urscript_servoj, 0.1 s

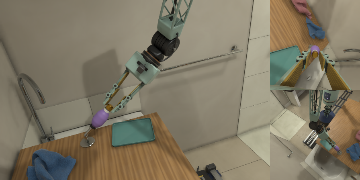R joints -18 59 94 84 47 164, 822 523 165, 0 77 -64, 62 50 60, 36. Torso joints 239. Base. Camera 46 563 638, 86 -16 -48, -26 -96 -14
servoj([-0.3226, 1.0337, 1.6394, 1.4736, 0.8176, 2.8612])
rq_move(202)
set_torso([0.239])
set_base([0.000, 0.000, 0.0000])

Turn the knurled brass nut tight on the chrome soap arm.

servoj([-0.3231, 1.0327, 1.6401, 1.4729, 0.8158, 2.5766])
set_base([0.000, 0.000, -0.0001])
